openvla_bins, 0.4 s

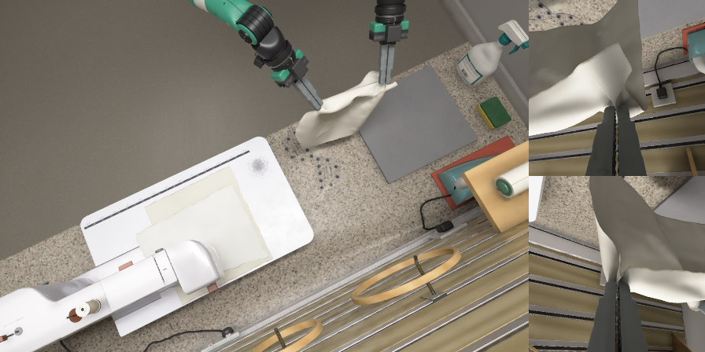R 128 -179 928, 60 57 56, 59 -79 17, 2. L 304 -246 954, 8 85 51, 99 -11 2, 2. Base. Camera 1944, 0 -21 -98

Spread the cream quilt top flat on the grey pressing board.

128 128 128 128 128 128 8 128 128 128 128 128 128 14 127 225 128
